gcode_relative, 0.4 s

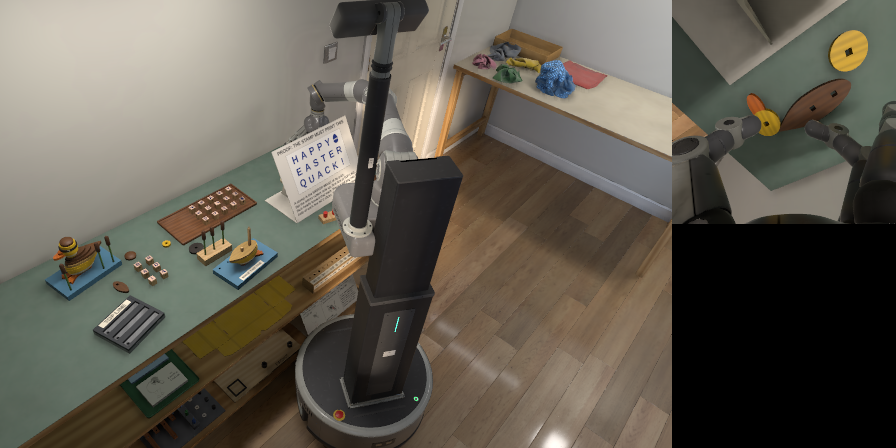R 782 75 880, 0 0 -100, 5 100 0, 52, tips 0 -40 166, 30 119 162, 0 36 165, -30 123 159. Base. Camera -1124 596 2202, 70 -24 -67, -26 -96 8

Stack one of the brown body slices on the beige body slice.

G91 G1 X-9.1 Y35.5 Z22.2 A1.0 B-0.2 C-12.0 S55.9
M100 (thumb) 0.0 0.3 -4.3
M100 (index) 0.0 1.4 -1.0
M100 (middle) 0.0 3.0 1.0
M100 (ring) 0.0 0.9 -0.9
